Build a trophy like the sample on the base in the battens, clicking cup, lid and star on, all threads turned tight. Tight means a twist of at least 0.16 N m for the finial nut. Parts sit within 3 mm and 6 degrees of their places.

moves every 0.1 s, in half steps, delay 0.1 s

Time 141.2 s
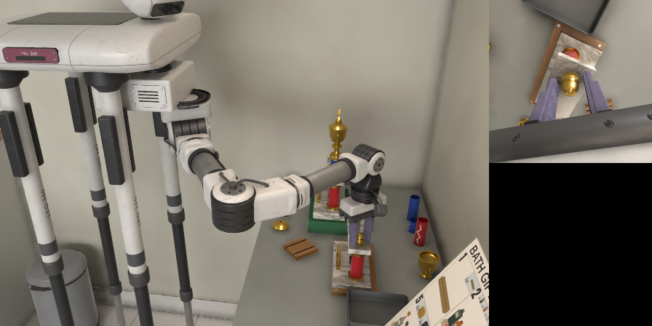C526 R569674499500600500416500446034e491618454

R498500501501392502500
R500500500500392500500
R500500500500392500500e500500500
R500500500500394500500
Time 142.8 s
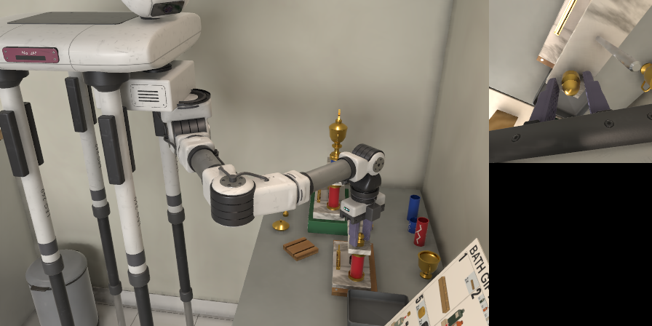C526 R569674499500600500577500564034e490614454

R500500500499392503500
R500500500500392500500
R500500500500400500500e500504500
R500500500500438500500
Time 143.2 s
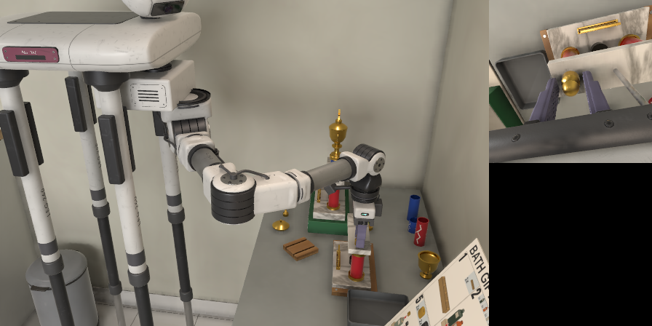C526 R569674499500600500498500600034e491614454

R500500500500478500500
hold
R500500500500500500479
hold
hold
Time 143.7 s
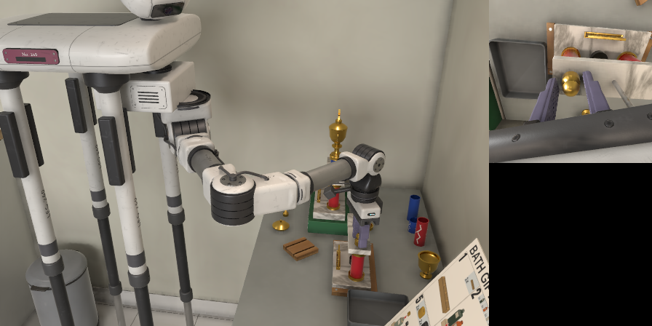C526 R569674499500600500488500599034e491614454

hold
hold
hold
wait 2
R500500500500546500500
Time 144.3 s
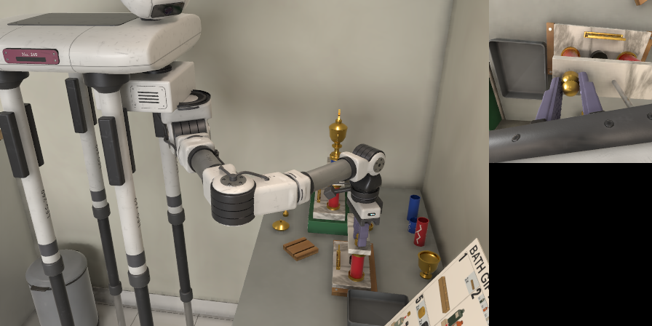C526 R569674499500600500488500599024e491614454

R500500500500592500500
R500500500500606500500
R499500498500608500500
R499500498500608500500e497506499
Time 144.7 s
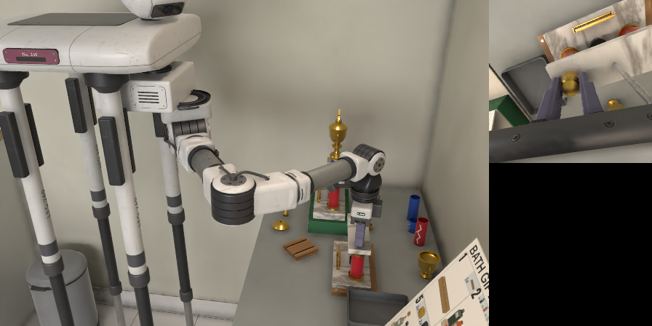C526 R569674499500600500550500587024e491614454

R499500498499608498500
R499500498499608498500
R499500498500608500500
R499500498500608500500
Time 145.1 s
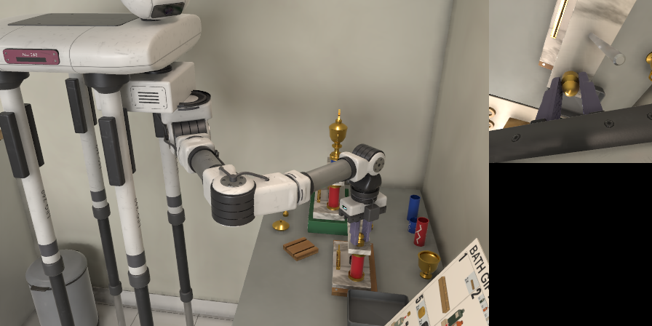C526 R569674500500600500597500523024e491614454

R499500498500608500500e497510499
R499500498500608500500
R499500498500608500500
R499500498500608500500
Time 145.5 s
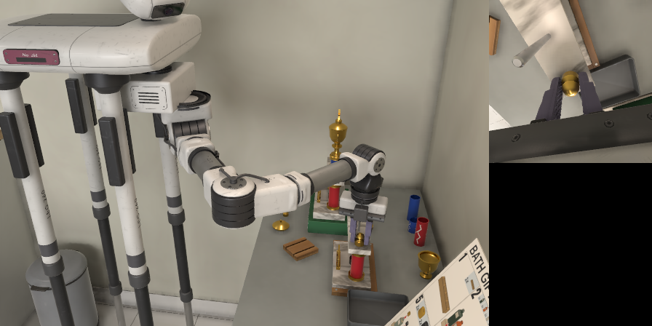C526 R569674500500600500584500445024e491616454

R499500498500608500500e497506499
R497500499500608500500
R497500499500604500500
R497500499500578500500e501508502
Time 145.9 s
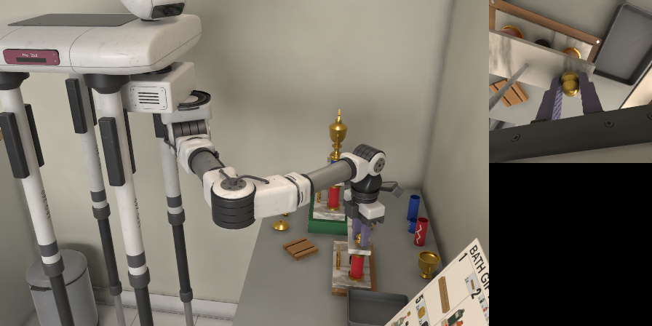C526 R569674499500600500518500402024e490616454

R502500499500466500500
hold
hold
hold
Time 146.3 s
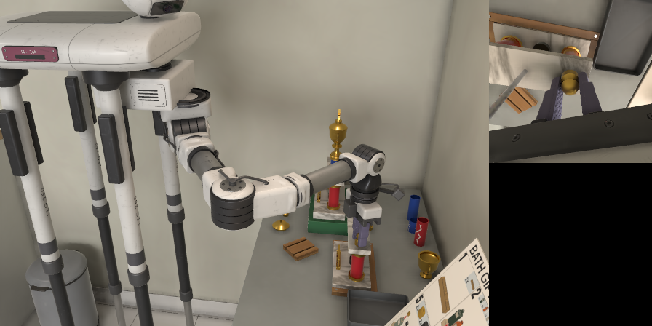C526 R569674499500600500523500403023e491617454

hold
R503500501499512498500
R503500501499524498500
R502500499499530498500
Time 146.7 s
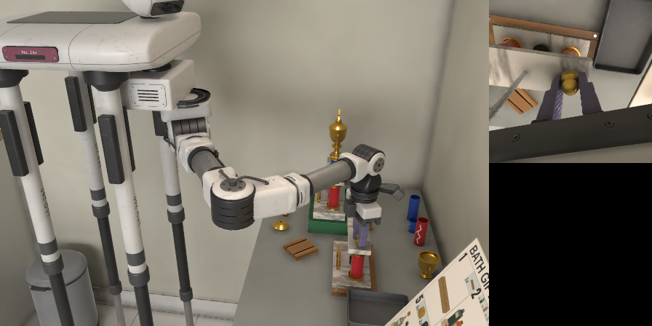C526 R569674499500600500514500401022e491617454

R502500499499530498500
R502500499500520500500
hold
hold
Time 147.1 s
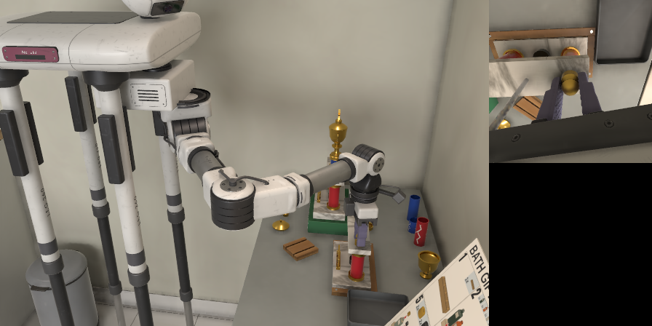C526 R569674499500600500500500400022e491617454

R502500499499512498500
R502500499499524498500
R502500499500528500500
R502500499500528500500
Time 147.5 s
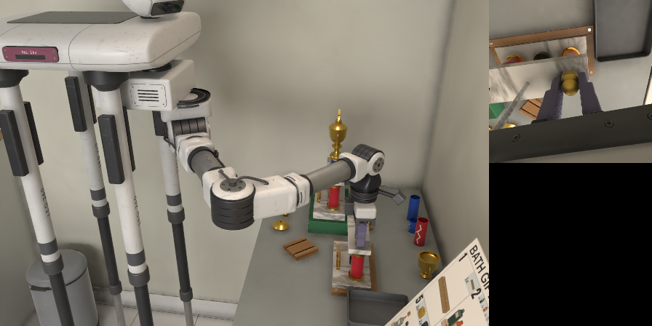C526 R569674499500600500487500401022e491617454

R502500499500518500500
hold
hold
R500500500499502498512
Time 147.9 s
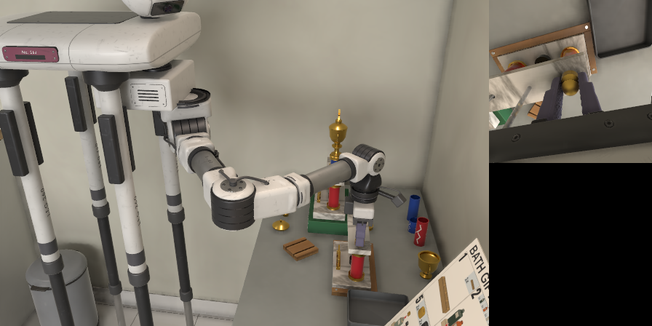C526 R569674499500600500480500402022e491617454

hold
hold
hold
hold
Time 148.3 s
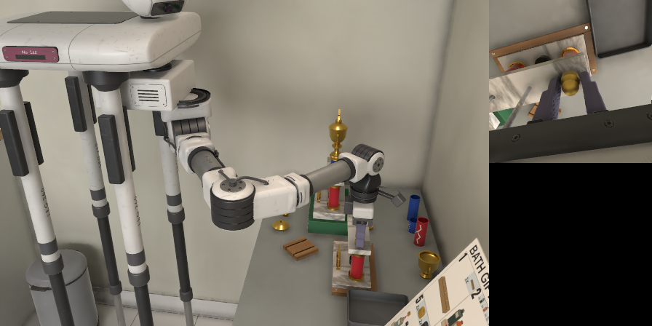C526 R569674499501600500479500402034e490617454

hold
R500484500
R500458500
R500442500
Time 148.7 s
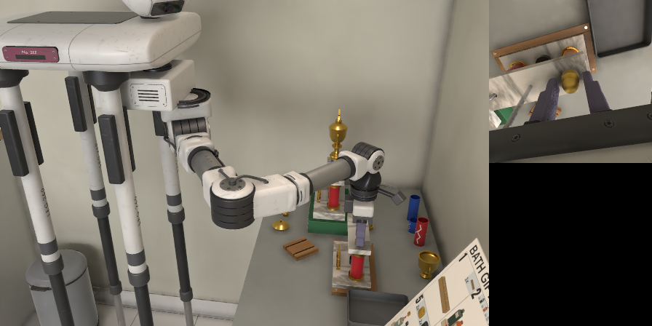C526 R569670499501600500479500402034e490614454

R501440502
R506432504501496502500
R513418510501488502500
R521424519500480500500e531468515
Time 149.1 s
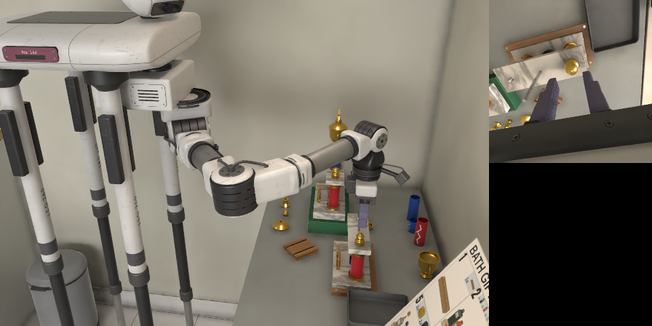C526 R571654500500600500483500401034e493606455

R531452530500472500500
R537486536500466500500
R541510534500462500500
R541522534500462500500
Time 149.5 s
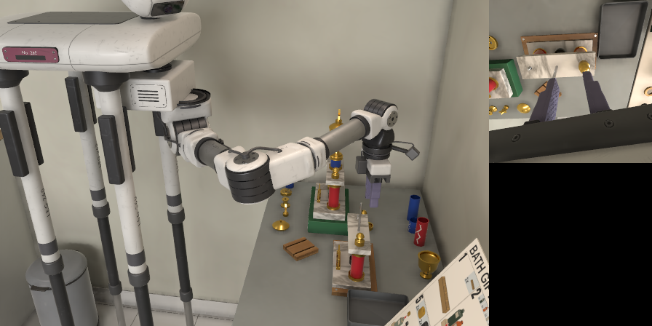C526 R577649507500600500504500400034e500604458

R539524535500464500500
R539524535500464500500
R539526535499464498500
R539524535499464498500
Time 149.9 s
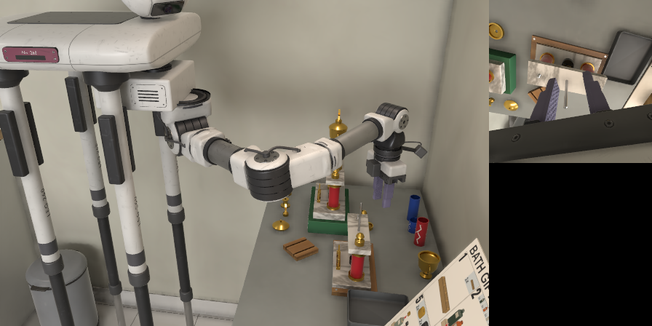C526 R587655515500600500535500406034e512607466

R539524535500464500500
R540524537500464500500
R540524537500464500500
R536524537499464498503
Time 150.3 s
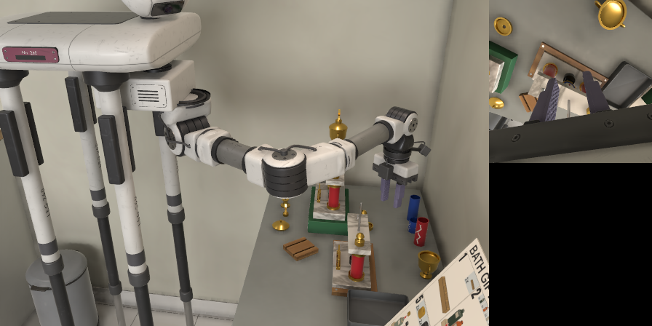C526 R596660523500600500559500419034e521609473

R531526537499464498500
R527524538500464500500
R522524541500464500500
R516524541500464500500
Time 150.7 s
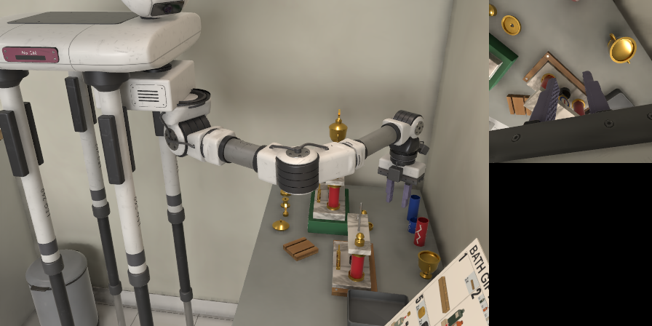C526 R602665532500600500579500439037e527611480

R512524543500464500500
R508524544501464497500
R503524547501464497500
R497524547500464500500
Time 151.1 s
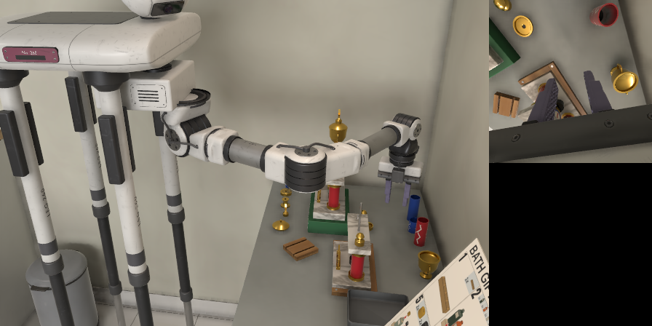C526 R603671541501600500593499463037e532614485

R493524549500464500500
R488526549500464500500
R485526550500464500500
R485524550500464500500
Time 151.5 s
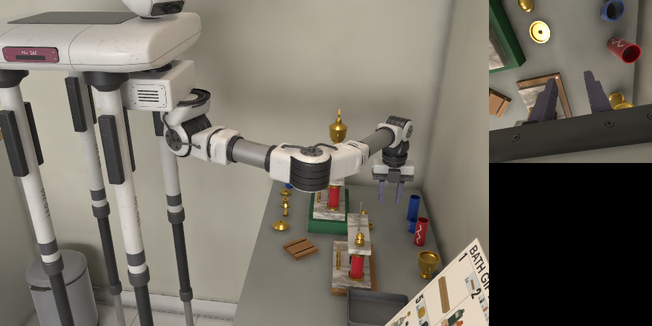C526 R601676552500600500599500490037e535616490

R485524550500464500500
R485524550500464500500e513520525
R483524551500464500500
R485524550500464500503
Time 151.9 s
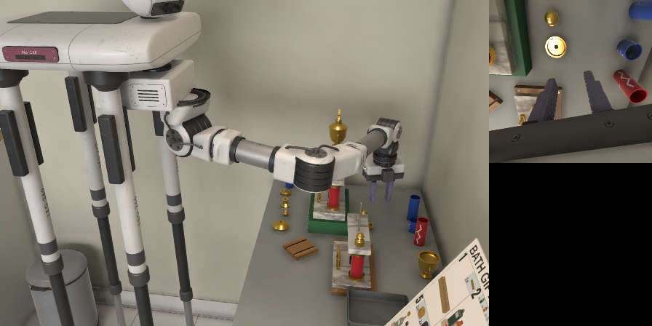C526 R598682563500600500598500518037e537620495

R485524550500464500500
R483526551500464500500
R483526551500464500500
R486526548500466500500
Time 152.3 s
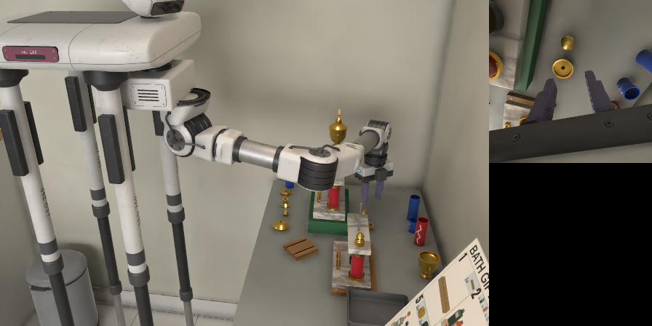C526 R594687575500600500590500544040e540622502

R488528542500470500500
R490530533500478500500
R495528518500490500500
R498518505500496500500
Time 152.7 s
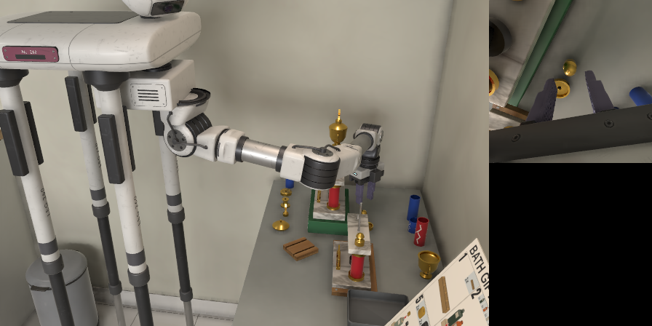C526 R592694582500600500581500558040e542624506

R500508500
hold
hold
hold
R501518493500502500500
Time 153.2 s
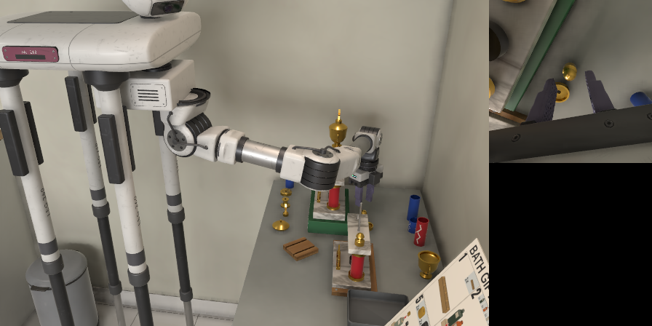C526 R592695582500600500581500559040e542625507

R503538488500504500500
R502546490
R501544497
R500536500
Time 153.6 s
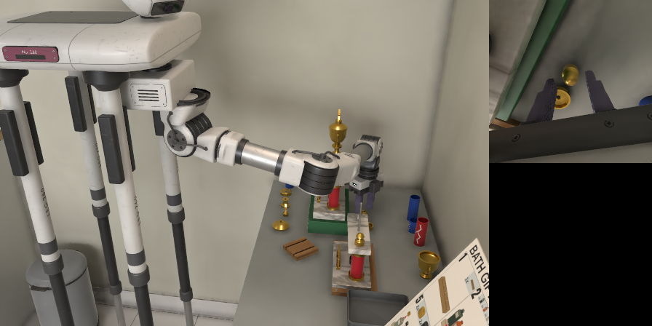C526 R592704580500600500582500557040e541629507

R500526500
R500514500
R500504500
hold
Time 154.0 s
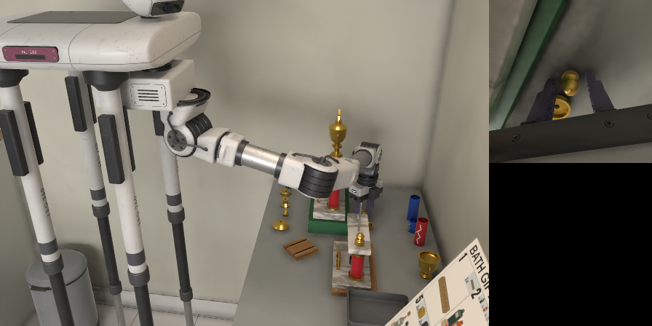C526 R592707580500600500582500557040e541631507

R500500500500500500460
hold
hold
hold
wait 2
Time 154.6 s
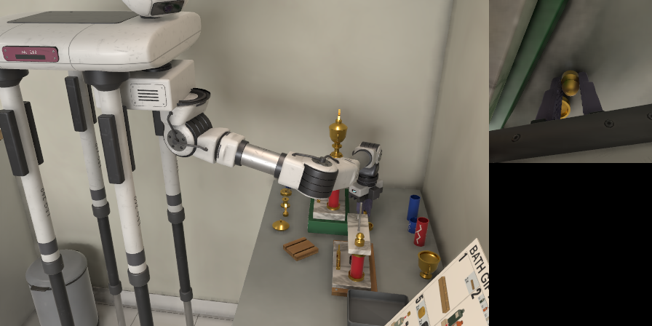C526 R592707580500600500582500557023e541631507

R499496498
R504480494500498500500
R511462484500494500500
R523456462501486502500
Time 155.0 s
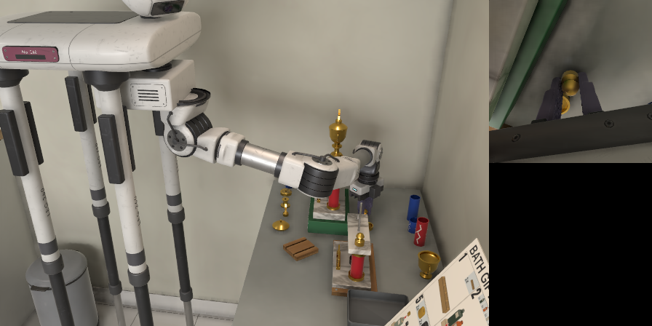C526 R593703578500600500581500559023e541628506

R535456439500480500500
R542454427500476500500
R543452423500472500500
R535448419500470500500e488480466
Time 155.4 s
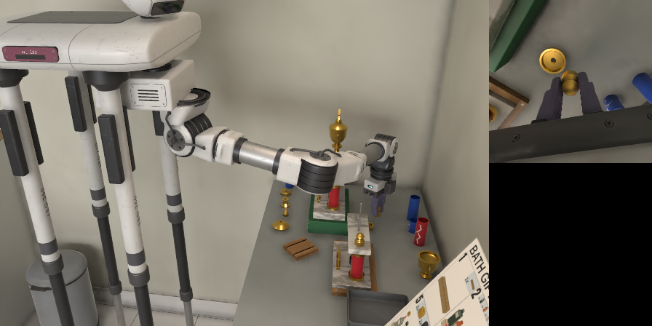C526 R602693563500600500569500573023e539622499

R524446420498468501500e481478460
R499444422498468501500e473466448
R475440428500466500500e464464437
R451442438500466500500e455470432
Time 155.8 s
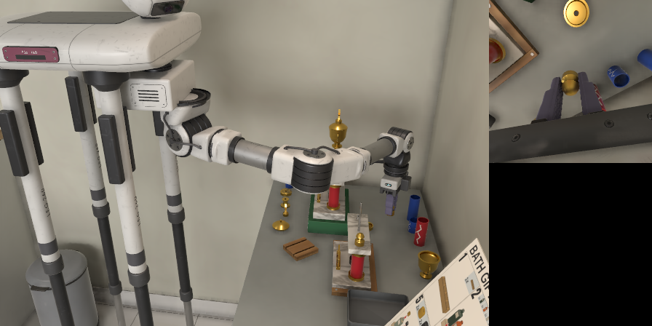C526 R602680546501600500549499587023e533616487

R436446447499468503500
R424450456499472503500
R420454461501474502500
R427464466501476502500
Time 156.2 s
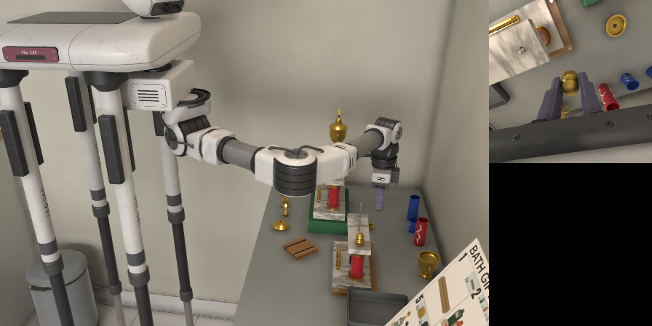C526 R587669536501600500528499596023e521610473

R440478472499480503500
R462496484498488501500
R482512495500496500500
hold
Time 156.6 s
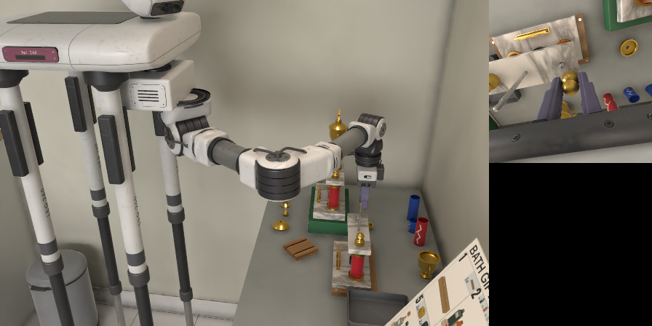C526 R578667532500600500518500598023e514609467

R500504500
hold
hold
R490506491500498500500
R480512485
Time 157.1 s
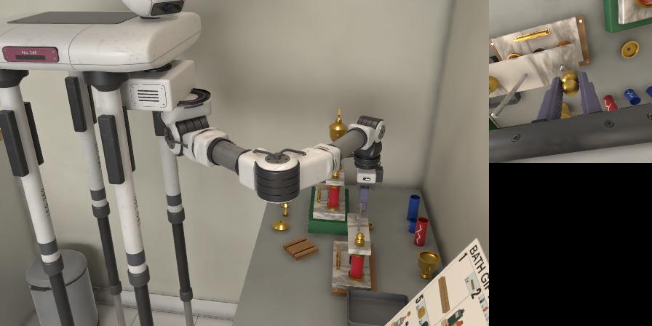C526 R578668532500600500518500598023e513609466

R485516487
R496518495
R500520500
R500518500
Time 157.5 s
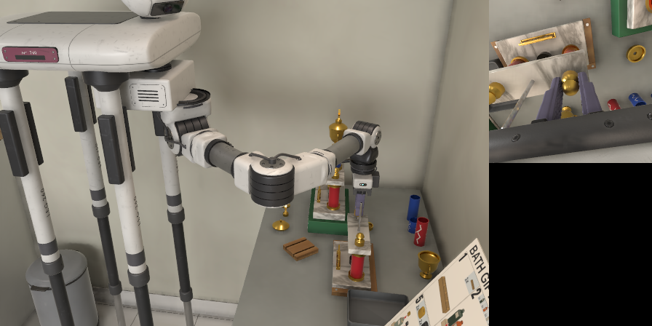C526 R575671530500600500517500599023e511611465

R500512500
hold
hold
R500500500
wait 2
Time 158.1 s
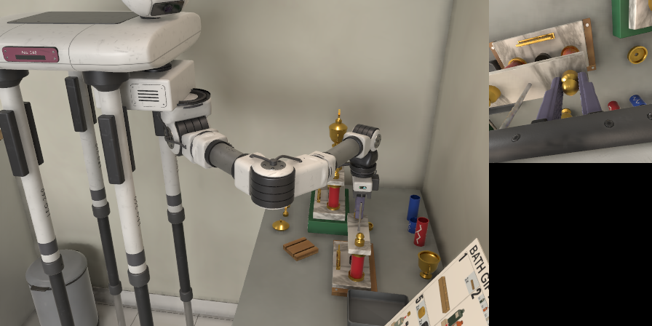C526 R575673530500600500517500599022e511612465

hold
R499504498501544502500
R499506498501588502500
R499506498500604500500
R499506498500606500500
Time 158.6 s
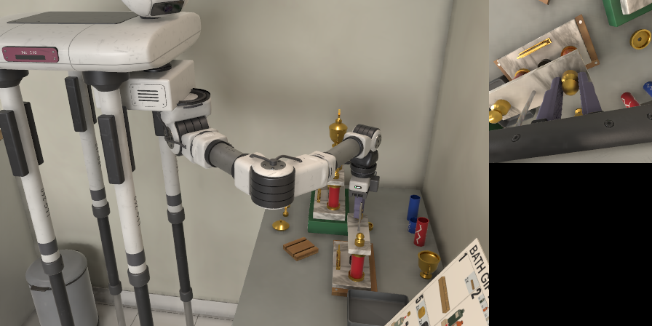C526 R575673530500600500556500583022e511611465

R499506498500606500500
R499506498500604500500e502506499
R499506498500604500500
R499506498500606500500
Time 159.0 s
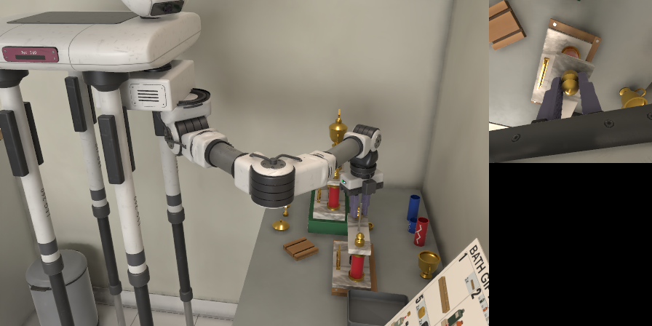C526 R575673530500600500598500519022e511612465

R500506500500606500500
R500506500500606500500
R499506498500606500500
R499506498500606500500
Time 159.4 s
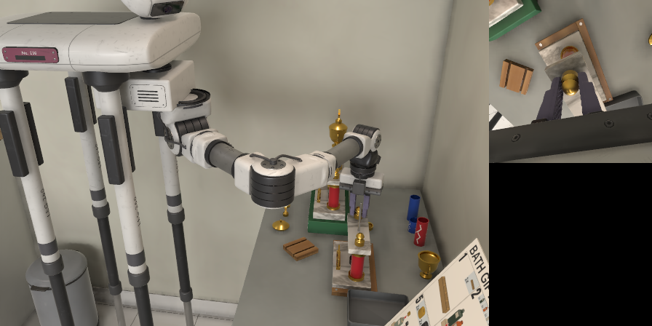C526 R575673530500600500582500443022e511611465

R499506498500606500500
R500506500500606500500
R500506500500606500500
R499506498500604500500
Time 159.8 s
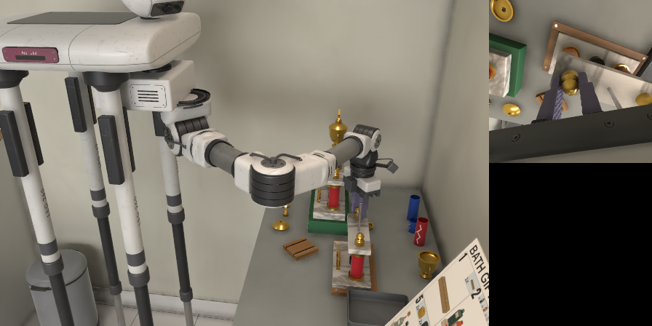C526 R575673530500600500517500402022e511611465

R501506497500604500500
R501506497500606500500
R501506497500606500500
R501506497500606500500
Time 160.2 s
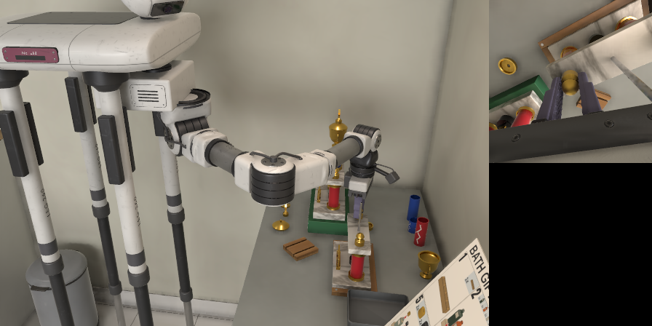C526 R575673530500600500443500418022e511610465

R499506498500606500500
R499506498500606500500
R499506498500606500500
R499506498500598500512
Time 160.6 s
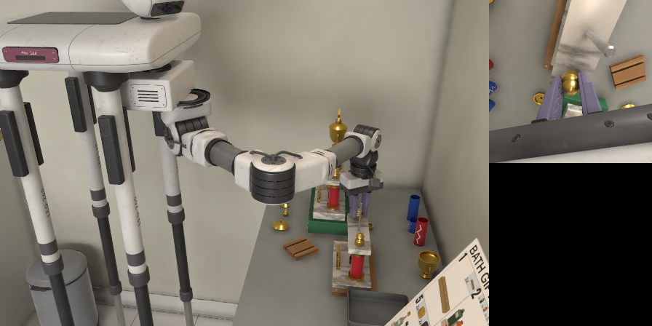C526 R575673530500600500401500483022e511609465

R499506498500562500500
hold
hold
hold
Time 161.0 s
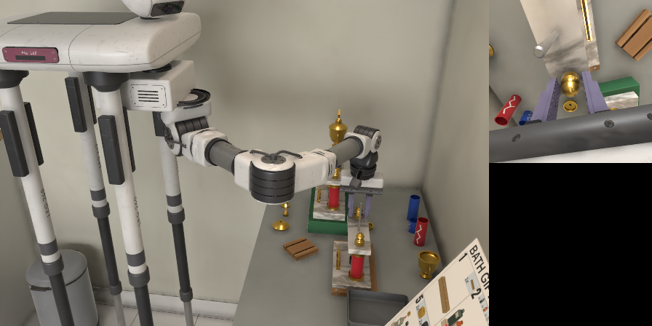C526 R575674530500600500402500520034e511609465

R500498500
hold
hold
hold
R500500500500456500500
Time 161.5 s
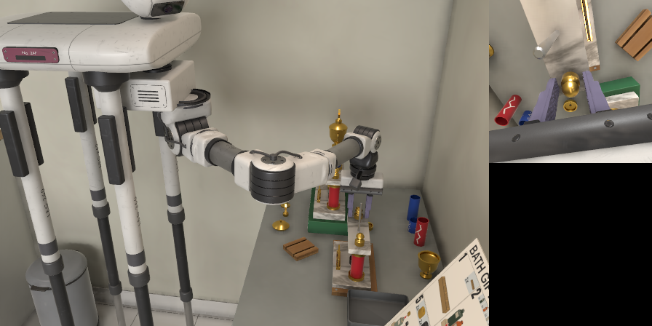C526 R575674530500600500402500520034e511609465

R500500500500410500500
R500500500500394500500
R500500500500392500500
R500500500500392500500
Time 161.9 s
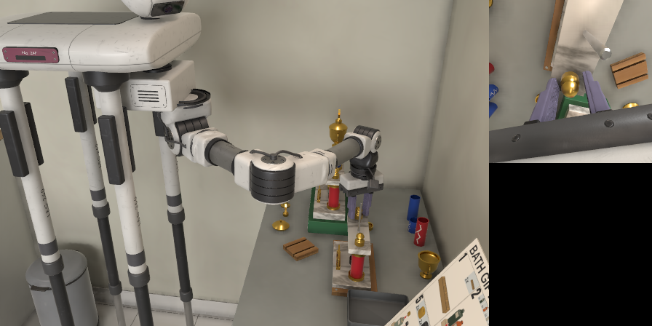C526 R575674530500600500414500449034e511609465

R500500500500392500500
R500500500500392500500
R500500500500392500500
R500500500500394500500
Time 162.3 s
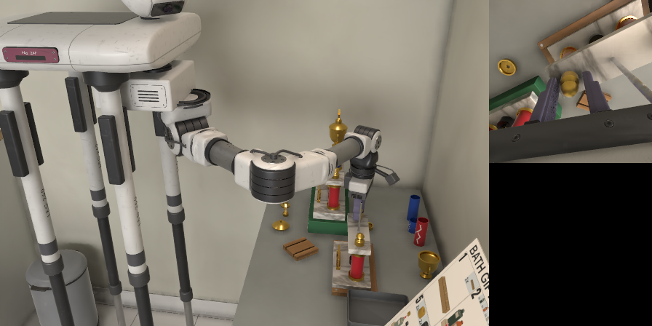C526 R575674530499600500479500402034e511608465

R500500500500394500500
R500500500500392500500
R500500500500392500500
R500500500500392500500
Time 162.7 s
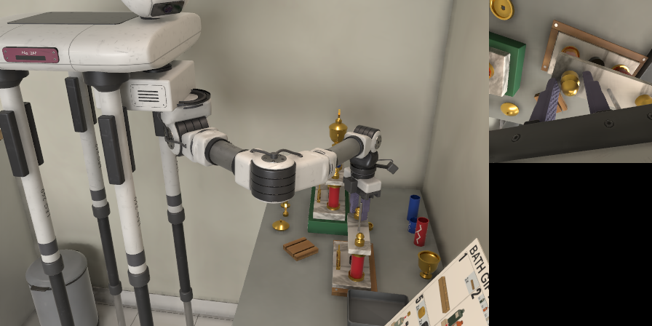C526 R575674530500600500556500417034e511608465

R500502500500392500500
R500502500500392500500e498534496
R500500500500392500500
R500500500500394500500
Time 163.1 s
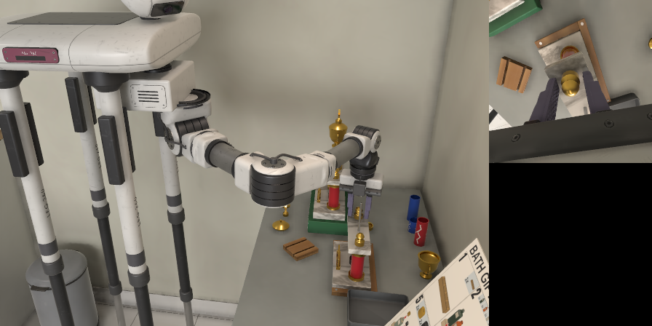C526 R575674530500600500597500475034e511611465

R500498500500394500500
R500500500500392500500
R502500499500392500500
R500500500501392502500e503504501
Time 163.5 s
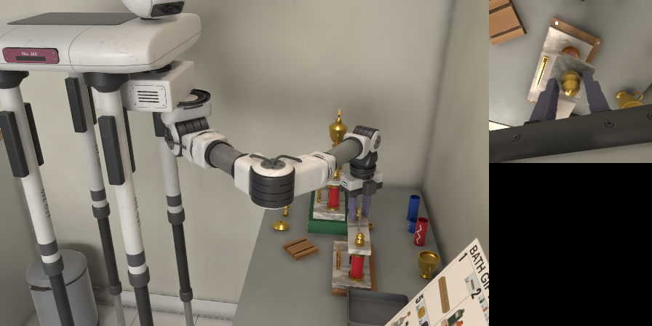C526 R575674530500600500579500561034e511611465

R500500500501392502500
R500502500500392500500
R500502500500392500500
R500500500500392500500
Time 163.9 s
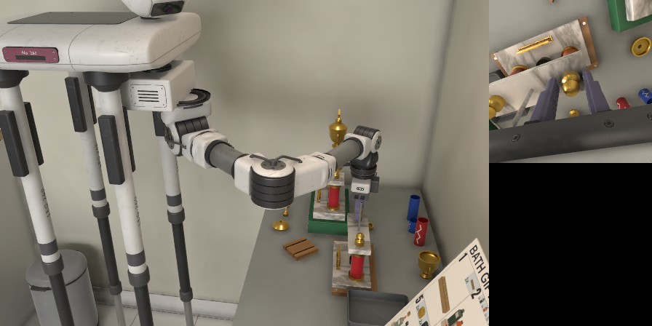C526 R575674530500600500519500598034e511612465

R500500500500400500500
R500500500500438500500
hold
hold
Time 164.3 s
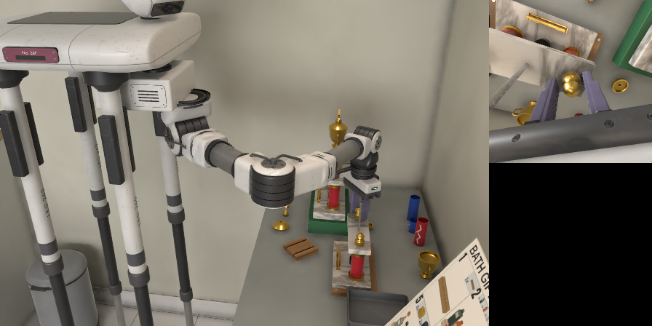C526 R575674530500600501462499593034e511611465

R500500500499500498479
hold
hold
hold
